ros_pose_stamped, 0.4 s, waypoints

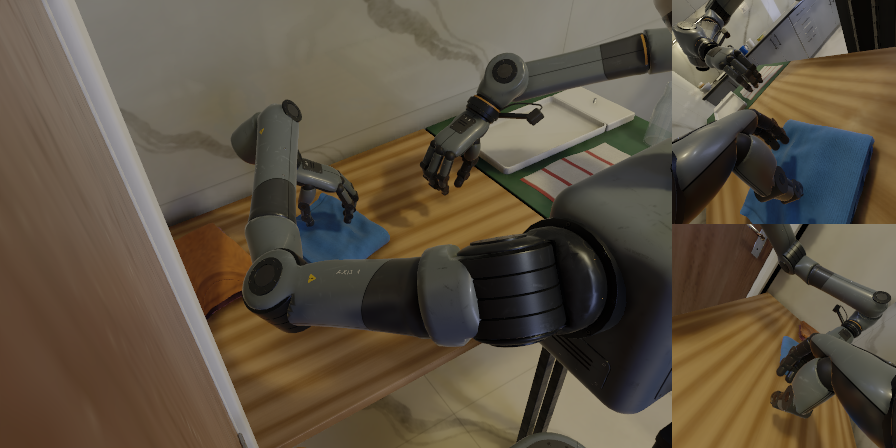R 482 -27 115, 0 15 -99, -3 99 15, 23, tips 17 27 124, 25 66 125, 6 66 125, -14 67 121. L 580 198 71, -2 -2 -100, 37 93 -3, 58, tips 17 -9 124, 27 -83 125, 6 -84 125, -16 -84 121. Base. Camera -167 512 766, 69 -30 -66, -48 -87 -10
right_pose: {position: {x: 0.4820, y: -0.0274, z: 0.1151}, orientation: {x: -0.016, y: 0.997, z: 0.076, w: 0.001}}
right_gripper: {position: 0.0228}
right_thumb: {thumb_x: 0.0169, thumb_y: 0.0271, thumb_z: 0.1237}
right_index: {index_x: 0.0253, index_y: 0.0664, index_z: 0.1246}
right_middle: {middle_x: 0.0056, middle_y: 0.0664, middle_z: 0.1246}
right_ring: {ring_x: -0.0144, ring_y: 0.0670, ring_z: 0.1208}
left_pose: {position: {x: 0.5795, y: 0.1975, z: 0.0706}, orientation: {x: -0.188, y: -0.982, z: 0.012, w: 0.007}}
left_gripper: {position: 0.0580}
left_thumb: {thumb_x: 0.0166, thumb_y: -0.0087, thumb_z: 0.1239}
left_index: {index_x: 0.0268, index_y: -0.0826, index_z: 0.1252}
left_middle: {middle_x: 0.0056, middle_y: -0.0840, middle_z: 0.1248}
left_ring: {ring_x: -0.0160, ring_y: -0.0845, ring_z: 0.1209}
base: {forward: 0.0000, left: 0.0000, turn_left: 0.000}

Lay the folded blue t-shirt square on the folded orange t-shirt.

right_pose: {position: {x: 0.4817, y: -0.0273, z: 0.1150}, orientation: {x: -0.016, y: 0.997, z: 0.076, w: 0.001}}
right_thumb: {thumb_x: 0.0166, thumb_y: 0.0267, thumb_z: 0.1239}
right_index: {index_x: 0.0251, index_y: 0.0669, index_z: 0.1247}
right_middle: {middle_x: 0.0056, middle_y: 0.0660, middle_z: 0.1247}
right_ring: {ring_x: -0.0148, ring_y: 0.0670, ring_z: 0.1208}
left_pose: {position: {x: 0.5706, y: 0.1949, z: 0.0731}, orientation: {x: -0.053, y: -0.998, z: 0.017, w: 0.003}}
left_gripper: {position: 0.0491}
left_thumb: {thumb_x: 0.0169, thumb_y: -0.0149, thumb_z: 0.1239}
left_index: {index_x: 0.0267, index_y: -0.0791, index_z: 0.1252}
left_middle: {middle_x: 0.0056, middle_y: -0.0778, middle_z: 0.1248}
left_ring: {ring_x: -0.0159, ring_y: -0.0794, ring_z: 0.1209}
